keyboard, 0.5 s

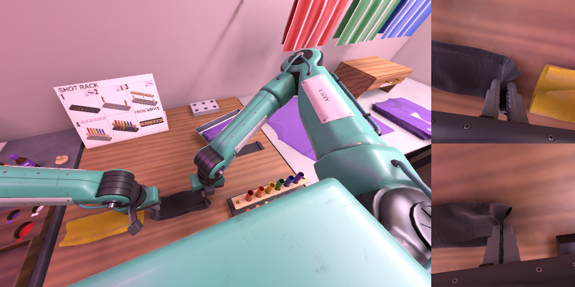R -40 554 209, -12 99 -5, 96 13 26, 3. L -222 554 153, 12 99 4, -96 12 -27, 10. Base. Camera 1418, 0 77 64, 100 0 0

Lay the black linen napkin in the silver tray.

R> a2 r24 w4 z2 L> a1 r24 w3 x2
